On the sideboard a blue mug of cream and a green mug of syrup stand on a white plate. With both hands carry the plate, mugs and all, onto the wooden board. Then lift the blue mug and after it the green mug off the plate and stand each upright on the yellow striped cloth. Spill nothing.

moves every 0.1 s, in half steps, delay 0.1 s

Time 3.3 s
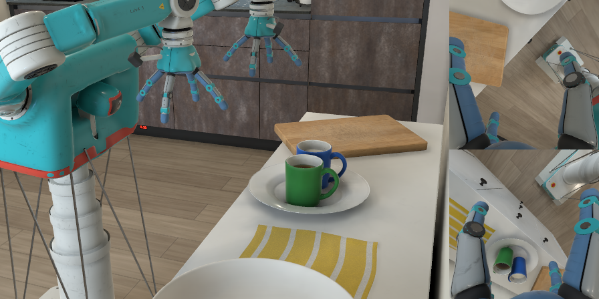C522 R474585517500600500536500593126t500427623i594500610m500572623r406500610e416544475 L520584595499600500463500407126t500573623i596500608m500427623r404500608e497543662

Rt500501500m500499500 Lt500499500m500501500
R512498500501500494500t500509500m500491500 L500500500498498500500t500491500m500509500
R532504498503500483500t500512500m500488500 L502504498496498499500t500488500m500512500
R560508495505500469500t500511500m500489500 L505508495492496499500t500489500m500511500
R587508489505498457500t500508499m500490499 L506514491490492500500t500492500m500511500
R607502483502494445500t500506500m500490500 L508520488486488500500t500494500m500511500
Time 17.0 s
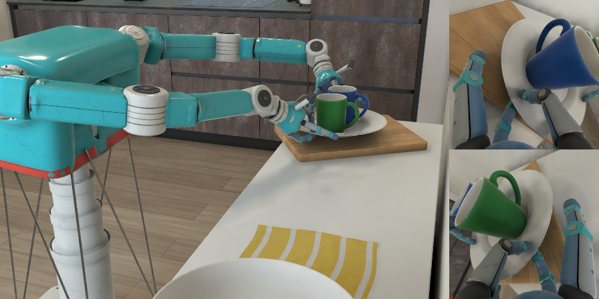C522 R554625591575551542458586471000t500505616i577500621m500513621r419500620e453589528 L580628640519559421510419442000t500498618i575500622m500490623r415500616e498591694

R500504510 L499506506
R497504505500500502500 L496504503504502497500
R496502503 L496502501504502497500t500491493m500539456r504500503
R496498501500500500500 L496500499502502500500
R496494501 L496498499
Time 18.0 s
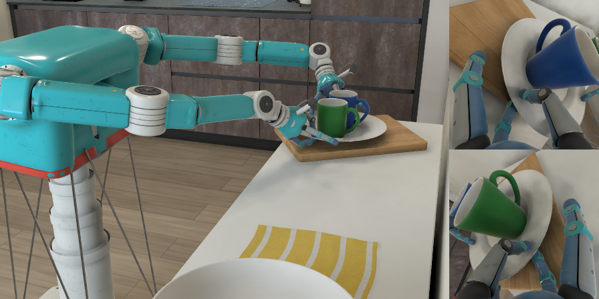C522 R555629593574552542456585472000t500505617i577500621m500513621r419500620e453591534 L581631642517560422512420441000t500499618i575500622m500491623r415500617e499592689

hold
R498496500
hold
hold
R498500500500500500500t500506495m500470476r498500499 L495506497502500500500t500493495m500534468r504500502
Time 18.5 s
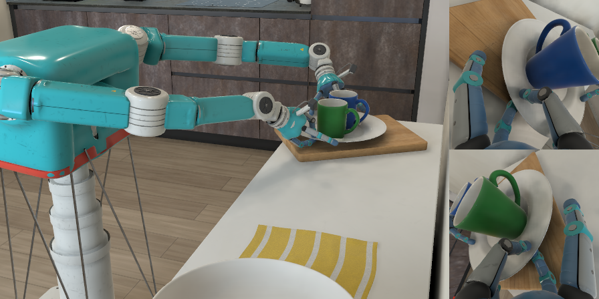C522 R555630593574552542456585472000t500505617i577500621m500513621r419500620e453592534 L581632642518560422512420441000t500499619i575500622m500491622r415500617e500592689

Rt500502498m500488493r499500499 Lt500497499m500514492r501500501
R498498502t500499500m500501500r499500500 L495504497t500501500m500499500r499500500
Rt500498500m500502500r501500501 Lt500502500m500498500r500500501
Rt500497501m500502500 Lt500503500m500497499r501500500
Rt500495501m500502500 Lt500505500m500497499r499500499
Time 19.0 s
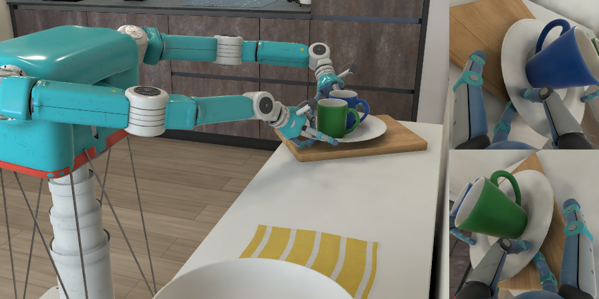C522 R555629594574552542456586473000t500504617i577500621m500516622r418500620e453592534 L581632641518560422512420441000t500501619i575500622m500488623r414500617e500592689

R498500498t500483504i509500495m500508500r497500498 Lt500516503i510500495m500490500r498500498
Rt500482505i511500493m500508501r490500493 Lt500516503i512500494r495500496
Rt500485504i511500493m500506501r483500487 Lt500512503i512500493m500495500r494500495
Rt500492503i509500493m500507502r488500491 Li511500492m500499500r488500491
Rt500496501i509500493m500508502r494500496 Lt500502501i509500493m500499501r489500491
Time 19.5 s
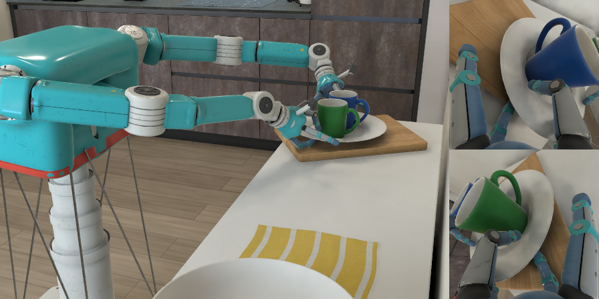C522 R555629594574552542456586473022t500484622i588500615m500519622r410500614e453592534 L581632641518560422512420441023t500518622i587500616m500481622r411500613e500592689

Rt500497501m500509502r496500497 L498500502i507500494r491500493
Rm500510502 Lt500501501m500497502r496500497
Rm500510502r497500497 L498496500m500496502r501500501
R498502498i501500499m500510502r498500498 Lm500495502r503500503
Rm500511503r497500497
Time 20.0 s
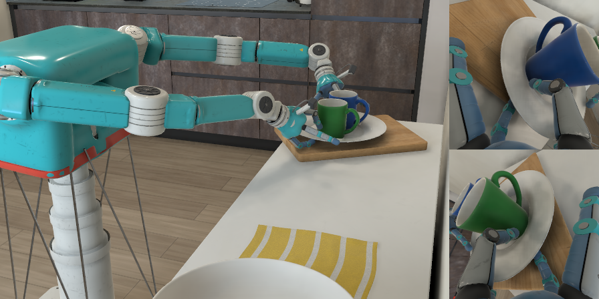C522 R555629594574552542456586472027t500480623i595500609m500521622r406500611e453592534 L581632641518561422512420441024t500520623i595500609m500482623r402500607e499592689

Rm500511503r498500498 L498496502i501500500m500495501
R491502494m500511503 L497496509
R482502489m500511502 L497494515
R471500485m500511502 L494494525m500496501
R464498480r498500498e497490440 L492490534m500498501
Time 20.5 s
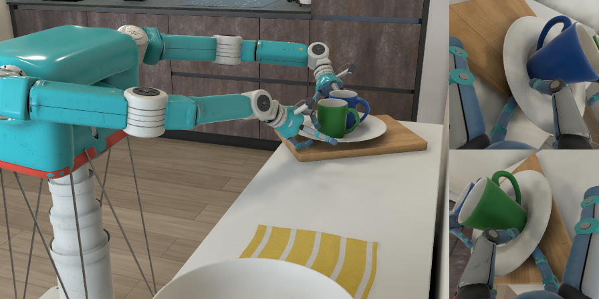C522 R552628592575552542456586472030t500480623i596500609m500524624r407500611e453591531 L580632644518561422512421440028t500520623i597500608m500478624r404500609e499592690

R460486479m500509501 L490482536502500500500m500501500
R459470477 L489468532508500499500m500503499
R461448474500500502500m500499500r498500498 L492448526514496500500
R460434470498500502500m500491499r496500496 L493430517518494501500
R457440453493502505500m500488499 L494426501525494502500
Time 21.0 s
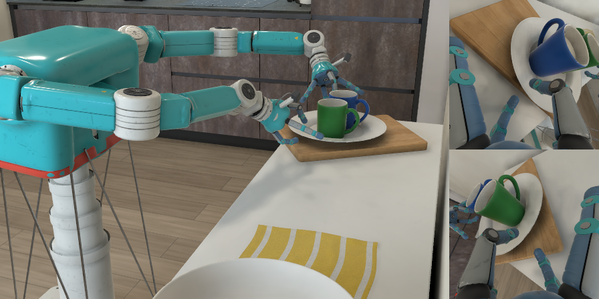C522 R542620586574553542455585472038t500480623i596500609m500531625r408500613e452587514 L578623652519566428513425435027t500520623i596500608m500480623r404500609e496587698

R454456433488504510500m500491499 L495432483531492503500
R449470416484506513500 L495446460535492502500
R444478402480506514500e463446427 L494458442539490501500
R443484396478506514500 L494464430541490501500
R443484396478506516500 L494466430541490501500
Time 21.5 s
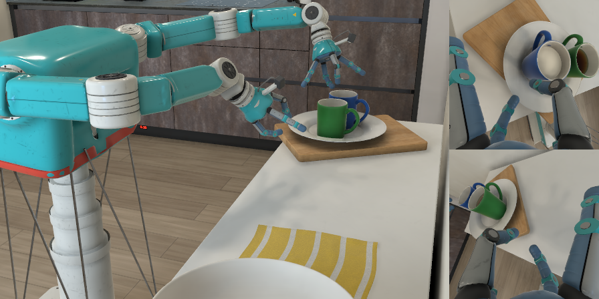C522 R529611563571565529446576463027t500480623i596500609m500521624r408500612e444574495 L577610643522586454520450416026t500520623i596500608m500480623r404500609e498573695

R441484397478506516500 L492464432539490501500
R441480395478506516500 L491462439535490502500
R441480395478506516500 L492466455529492501500
R441480395478506516500e441462454 L492474469520494500500
R441480397478506516500e438460458 L495484485510498500500
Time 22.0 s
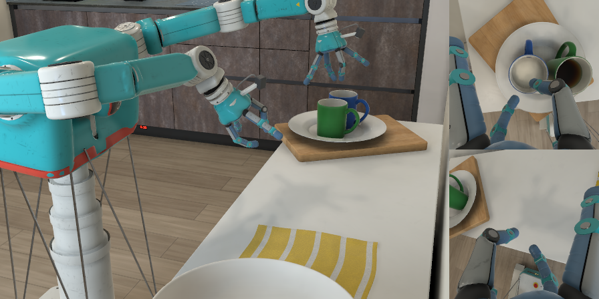C522 R513608533562578511434558453027t500480623i596500609m500520624r408500612e430563478 L576601628523596486528479406026t500520623i596500608m500480623r404500609e503562675

R439478397478506516500 L497492496
R441478399478506514500 L498498502500500500500
R444476402480506514500
R454482423484504511500
R469486451489504508500
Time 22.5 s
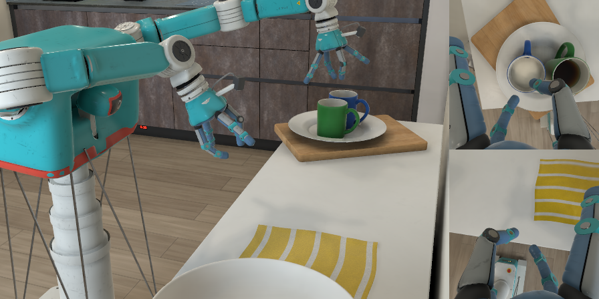C522 R497603505551586492425539447027t500480623i596500609m500520624r408500612e413555467 L576600627523597488529482406026t500520623i596500608m500480623r404500609e503561671

R486492476495502505500 L498498500
R495496493
hold
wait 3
R500498500
hold
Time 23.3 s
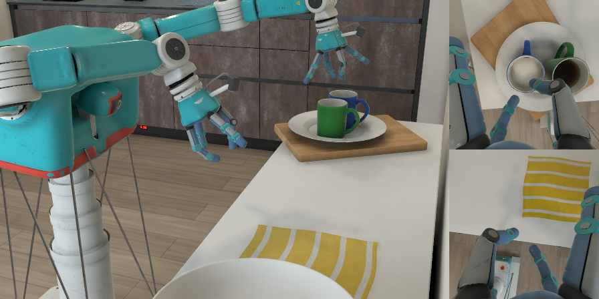C522 R495602500548587488423535446027t500480623i596500609m500520624r408500612e408554466 L576600627523597488529482406026t500520623i596500608m500480623r404500609e503561671

R500498500
hold
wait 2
Lt500508503i497500503m500493503r502500502
Lt500525505i489500508m500476505r510500507
Lt500541502i482500512m500458502r517500511
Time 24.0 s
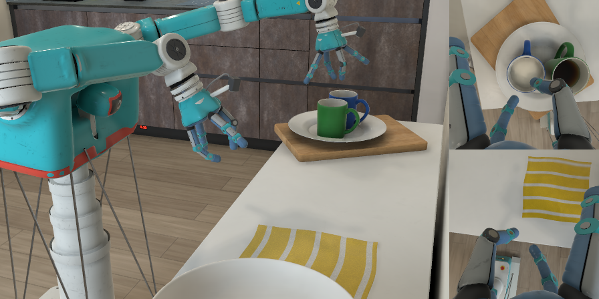C522 R495602500548587488423535446027t500480623i596500609m500520624r408500612e409554466 L576600627523597488529482406034t500524625i595500610m500476625r406500610e503561671

Lt500540497i480500511m500456497r519500511
Lt500530494i486500507m500468495r514500507
Lt500515496i492500504
hold
Lm500498499
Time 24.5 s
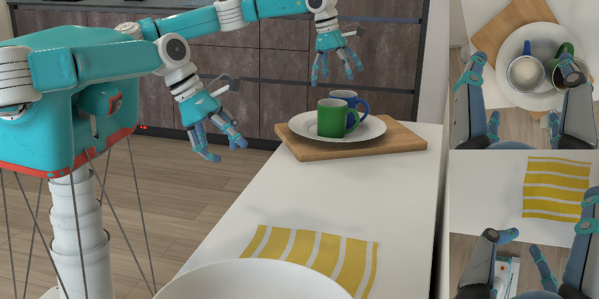C522 R495602500548587488423535446027t500480623i596500609m500520624r408500612e409554466 L576600627523597488529482406126t500572623i574500623m500428624r426500623e503561671

Rr497500497
Rt500492502i497500502m500507502r500500499
Rt500475505i490500508m500524505r507500505
Rt500460503i482500512m500541502r514500508
Rt500460498i480500512m500544497r515500508
Rt500470495m500531495r510500505
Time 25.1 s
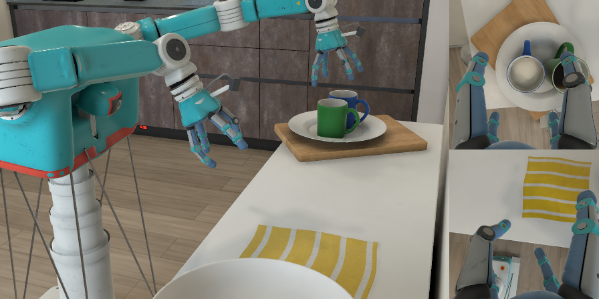C522 R495602500548587488423535446072t500456628i588500615m500542628r417500619e409554466 L576600627523597488529482406126t500573623i573500623m500427623r427500623e503561671

Rr504500501
Rr500500499
Rr497500498
Rt500500499r496500497 L500498500t500495500i496500500m500504500r505500500
Rr496500497 L504508497t500488500i488500500m500512500r513500500
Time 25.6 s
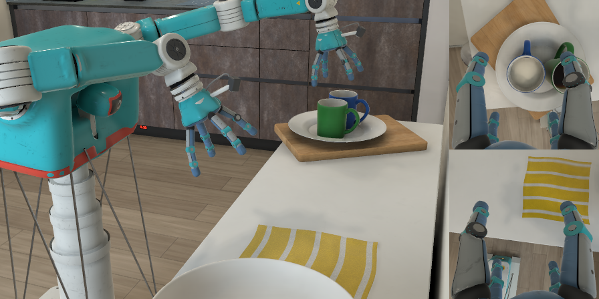C522 R495602500548587488423535446126t500426624i573500623m500572624r431500626e409554466 L576600627523597488529482406126t500573623i573500623m500427623r427500623e503561671

Rt500501500r496500497 L509518494t500488500i489500500m500512500r512500500
Rr496500497 L514530489t500494500i497500500m500503500r502500500
Rr496500497 L518538487t500493502i489500502m500511502r512500502
Rr496500497 L514544489t500503500i498500500m500502500r503500500
Rr496500497 L509544494t500501499i498500499m500502499
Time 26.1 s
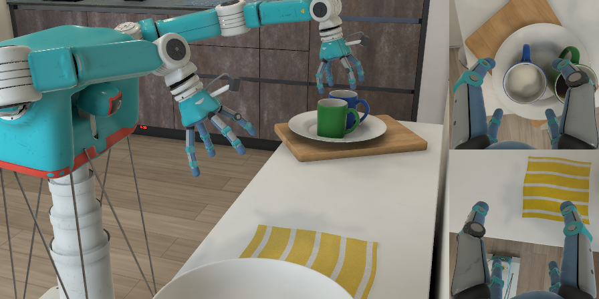C522 R495602500548587488423535446126t500427623i573500623m500572624r432500626e409554466 L579607625523597488529482406107t500560624i561500624m500439624r439500624e504564666

Rr496500497 L506540497t500500499
Rr496500497 L500532498t500489500i486500500m500514500r515500500
Rr496500497 L498524500t500498500i500500499m500499500r499500500
Rr496500497 L498512502
Rr496500497 L498504500i507500499m500493499
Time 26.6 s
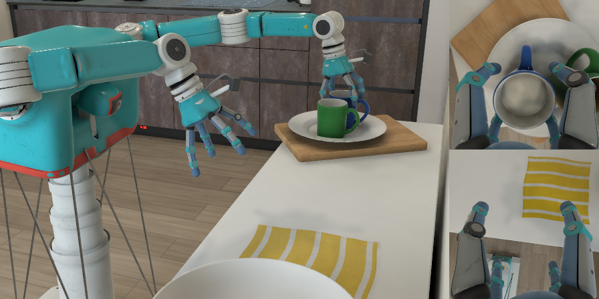C522 R495602500548587488423535446126t500428623i573500623m500572624r432500626e409554466 L581618624523597488529482406093t500555624i552500624m500448624r449500624e505570665

Rr495500497
Rr495500497
Rr495500497
Rr496500497 Lt500493500i495500500m500504500r503500500
Rr496500497 Lt500487500i487500500m500512500r511500500
Rr496500497 Lm500512500
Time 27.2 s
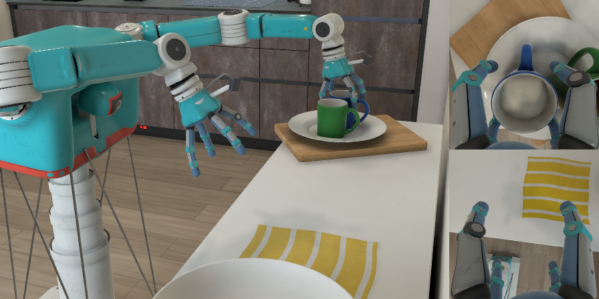C522 R495602500548587488423535446126t500428623i573500623m500572624r432500626e409554466 L581619624523597488529482406097t500555624i556500623m500443623r443500624e505570665

Rr496500497 Li488500500m500512500r511500500
Rr495500497 Lt500497500i488500500m500512500r511500500
Rr495500497 Lt500497500i495500500m500499500r499500500
Rr495500497 Lt500495500i500500501m500498500
Rr496500497 Li501500500
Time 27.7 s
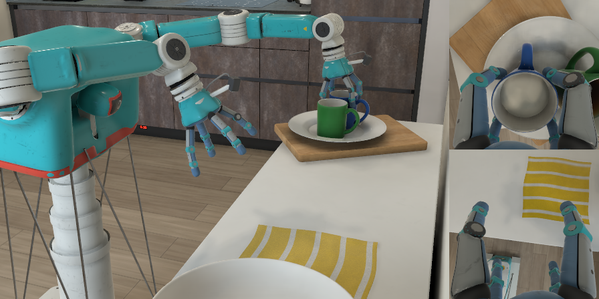C522 R495602500548587488423535446126t500428623i573500623m500572624r432500626e409554466 L581619624523597488529482406078t500544624i542500623m500453623r451500624e505570666

Rr496500497 Lt500500499i498500500m500501500r501500500
Rr496500497 Lt500489498i481500496m500520498r519500498
Rr496500497 Lt500476493i465500488m500537490r536500491
Rr496500497 Lt500468488i456500479m500546482r546500483
Rr495500497 Lt500470489m500546482
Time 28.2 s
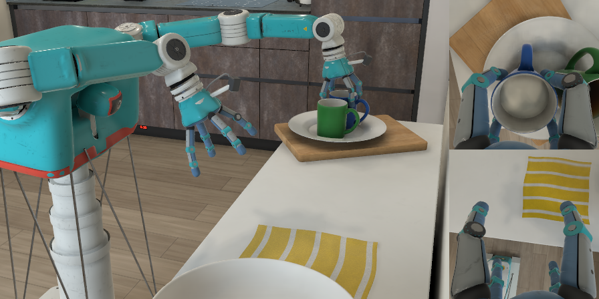C522 R495602500548587488423535446126t500428623i573500623m500572624r432500626e409554466 L580619624523597488529482406072t500540623i540500623m500454623r453500623e505570665

Rr495500497 L500494502
Rr495500497 L500492502
Rr496500497 L498486500
Rr496500497 L496476501
Rr496500497 L496466503
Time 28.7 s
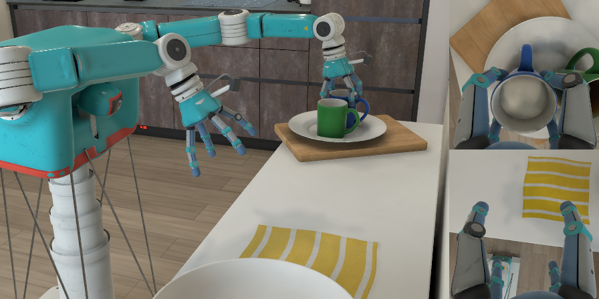C522 R495602500548587488423535446126t500428623i573500623m500572624r432500626e409554466 L581618624523597489529482406071t500539622i539500623m500454623r454500623e505570665

Rr496500497 L494460503
Rr496500497 L494460501
Rr495500497 L494468501
Rr495500497 L496482501
Rr495500497 L496490501
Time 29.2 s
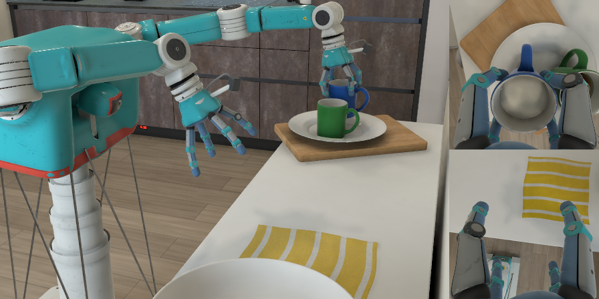C522 R495602500548587488423535446126t500428623i573500623m500572624r432500626e409554466 L580611624523597488529482406071t500539622i539500623m500454623r454500623e505566665

Rr496500497
Rr496500497
Rr496500497
Rr496500497
Rr496500497 L498486500
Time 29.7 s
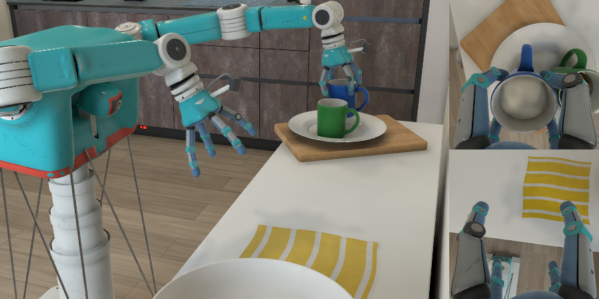C522 R495602500548587488423535446126t500428623i573500623m500572624r432500626e409554466 L580611624523597488529482406071t500539622i539500623m500454623r454500623e504566666

Rr495500497 L498472500
Rr495500497 L496454499
Rr495500497 L493438497
Rr496500497 L491426494
Rr496500497 L488422488
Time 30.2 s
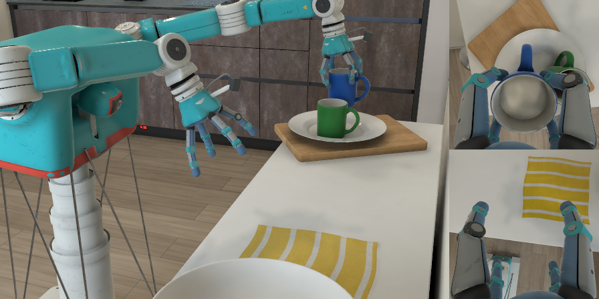C522 R495602500548587488423535446126t500428623i573500623m500572624r432500626e409554466 L580601624523597488529482406071t500539622i539500623m500454623r454500623e504563663

Rr496500497 L481428475
Rr496500497 L472442458500498502500
Rr495500497 L461460442t500472490i458499480m500546481r544499483
Rr495500497 L452474423502498502500
Rr495500497 L447484416502498502500i458499480r544499483
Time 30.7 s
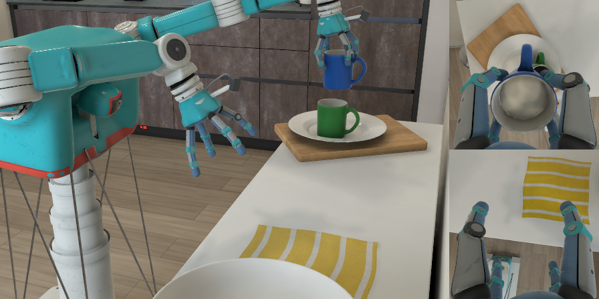C522 R495602500548587488423535446126t500428623i573500623m500572624r432500626e409554466 L573587612522597489530482406071t500539622i539500623m500454623r454500623e502555655

Rr496500497 L443490408500498502500i458499480r544499483
Rr496500497 L444498410500498502500i458499480r544499483
Rr496500497 L444506412500498502500i458499480r544499483e490494457
Rr496500497 L447518416500498502500i458499480r544499483
Rr496500497 L447532418i458499480r544499483
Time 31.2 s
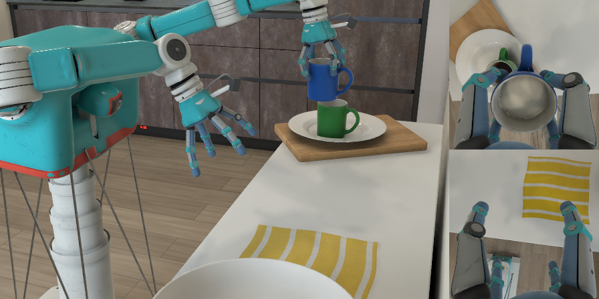C522 R495602500548587488423535446126t500428623i573500623m500572624r432500626e409554466 L559588588520597491532484407071t500539622i539500623m500454623r454500623e500553645

Rr496500497 L450544422500498500500i458499480r544498483
Rr495500497 L452552425i458499480r544498483
Rr495500497 L450556426500498500500i458498480r544498483
Rr495500497 L453556427i458498480r544498483
Rr496500497 L455556429498498500500i458498480r544498483
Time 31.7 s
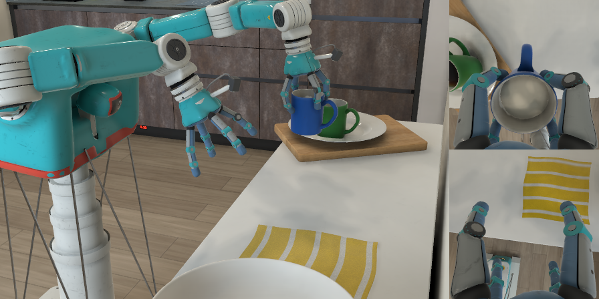C522 R495602500548587488423535446126t500428623i573500623m500572624r432500626e409554466 L546603566520598491534485407071t500539622i539500623m500454623r454500623e498558634

Rr496500497 L458556436i458498480r544498483
Rr496500497 L464552447500498500500i458498480r544498483
Rr496500497 L472548458i458498480r544498483
Rr495500497 L481538473i458498480r544498483
Rr495500497 L487530486i458498480r544498483
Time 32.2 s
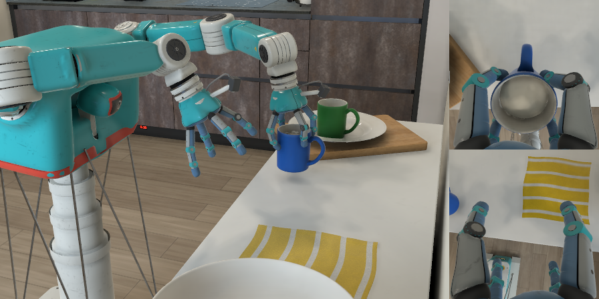C522 R495602500548587488423535446126t500428623i573500623m500572624r432500626e409554466 L537620551520598491535485408071t500539622i539500623m500454623r454500623e494567621

Rr495500497 L493520493i458498480r544498483
Rr496500497 L495514497i458498480r544498483
Rr496500497 L498506500i458498480r544498483
Rr496500497 L498500502i458498480r544498483
Rr496500497 L496496501i458498480r544498483
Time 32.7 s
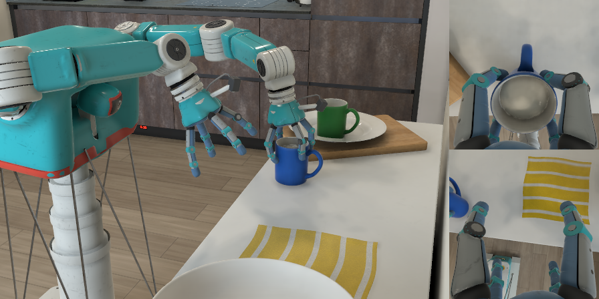C522 R495602500548587488423535446126t500428623i573500623m500572624r432500626e409554466 L536626549520598491535485408071t500539622i539500623m500454623r454500623e493571619

Rr496500497 Li458498480r544498483
Rr495500497 Li458498480r544498483
Rr495500497 Li458498480r544498483
Rr495500497 Li458498480r544498483
Rt500508500i491500500m500492500r504500497 L498498500t500485497i477499494m500526495r524499496
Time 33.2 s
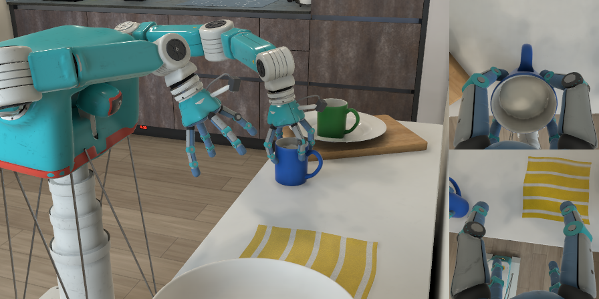C522 R495602500548587488423535446126t500428623i573500623m500572624r432500626e409554466 L536626549520598491535485408071t500539622i539500623m500454623r454500623e493571619

Rt500512500i488500500m500489500r508500497 Lt500501500i499500500m500500501r500500501
Ri489500500m500490500 L498496502t500501500i501500500m500499500r499500500
Rt500501499i496500499m500498499r503500497 Lt500502500i502500500m500498500r498500500
Rt500499500i498500500m500498500 Lt500503500i503500500m500497500r497500500
Rt500500499m500499500 Lt500510500i510500500m500493500r493500500
